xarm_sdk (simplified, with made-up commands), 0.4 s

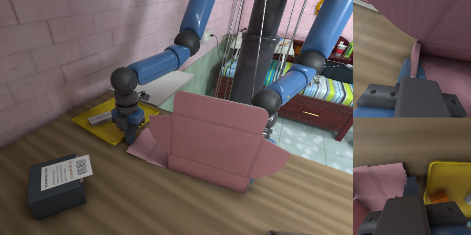R 548 -346 821, 0 0 -100, -1 -100 0, 0. L 561 50 828, 56 1 -83, 0 -100 -1, 13. Base. Camera 992 -31 1300, -77 -26 -58, -35 93 5
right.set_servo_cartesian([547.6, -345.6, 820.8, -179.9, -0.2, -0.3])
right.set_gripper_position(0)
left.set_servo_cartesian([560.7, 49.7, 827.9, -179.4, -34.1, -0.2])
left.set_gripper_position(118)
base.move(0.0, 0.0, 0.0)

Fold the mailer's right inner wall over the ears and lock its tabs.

right.set_servo_cartesian([547.5, -332.3, 849.4, -168.7, -0.3, -0.1])
left.set_servo_cartesian([561.2, 49.2, 821.5, -179.7, -34.9, -0.7])
left.set_gripper_position(35)
base.move(-0.1, 0.0, 0.0)
